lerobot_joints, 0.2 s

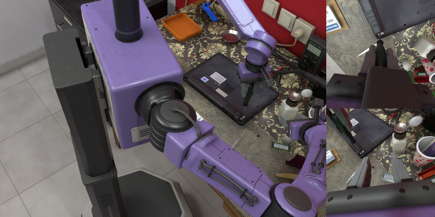R joints 84 67 73 103 -28 -41 112, 511 -168 178, 20 79 -58, 97 -24 0, 42. L joints 102 14 65 96 78 79 -47, 449 -4 162, 0 0 -100, 98 -20 0, 23. Torso joints 785. Base. Camera -107 -685 1096, 21 59 -78, 94 -34 -1
{"right_j1.pos": 84.0, "right_j2.pos": 66.7, "right_j3.pos": 72.6, "right_j4.pos": 102.9, "right_j5.pos": -27.6, "right_j6.pos": -41.5, "right_j7.pos": 112.4, "right_grip.pos": 45, "left_j1.pos": 102.0, "left_j2.pos": 14.3, "left_j3.pos": 64.7, "left_j4.pos": 96.5, "left_j5.pos": 77.6, "left_j6.pos": 78.9, "left_j7.pos": -46.5, "left_grip.pos": 25, "t1.pos": 784.8, "forward.pos": 0.0, "left.pos": 0.0, "turn_left.pos": 0.0}

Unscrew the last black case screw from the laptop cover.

{"right_j1.pos": 84.0, "right_j2.pos": 66.6, "right_j3.pos": 72.6, "right_j4.pos": 102.7, "right_j5.pos": -27.5, "right_j6.pos": -41.6, "right_j7.pos": 112.5, "right_grip.pos": 45, "left_j1.pos": 100.1, "left_j2.pos": 15.4, "left_j3.pos": 66.6, "left_j4.pos": 97.6, "left_j5.pos": 74.4, "left_j6.pos": 80.8, "left_j7.pos": -3.5, "left_grip.pos": 0, "t1.pos": 784.7, "forward.pos": 0.1, "left.pos": 0.0, "turn_left.pos": 0.0}
